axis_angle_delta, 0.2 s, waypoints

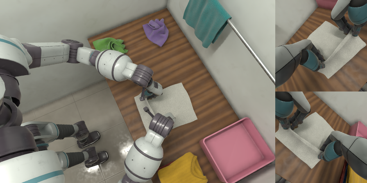R 524 -157 84, -34 -3 -94, 94 10 -34, 0, tips 21 49 154, 27 67 155, 5 61 154. L 543 25 82, -33 11 -94, -89 30 34, 0, tips 23 -45 154, 31 -65 155, 5 -59 154. Base. Camera 346 -262 1148, 14 30 -94, 90 -43 0

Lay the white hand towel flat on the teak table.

right position: 2.7 -0.2 -2.5; rotation: -0.10 1.00 0.00 6.6; gripper: 0.1; thumb: 0.4 3.6 -1.6; index: 0.2 -2.3 -1.0; middle: 0.2 -1.0 -0.5
left position: 2.7 -0.2 -2.5; rotation: 0.35 0.94 0.04 6.4; thumb: 0.3 -3.6 -1.6; index: -0.3 2.3 -1.1; middle: 0.2 0.9 -0.6
base: 0.0 0.0 0.0
